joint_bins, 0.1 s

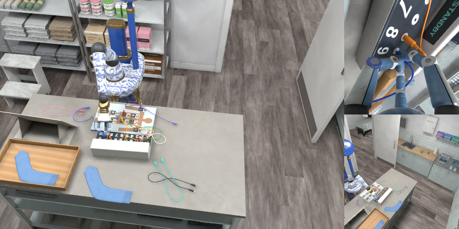R joints 2 33 11 114 14 -14 -16, 661 72 80, 72 10 -68, 68 4 73, 0, tips 0 -4 142, 10 2 145, -10 2 144. Torso joints 527. Base. Camera 1869 645 1796, -64 -6 -76, -11 99 1

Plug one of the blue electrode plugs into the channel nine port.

128 129 128 129 128 127 128 55 128 128 128 128 128 128 128 128 128 128 128 128 128
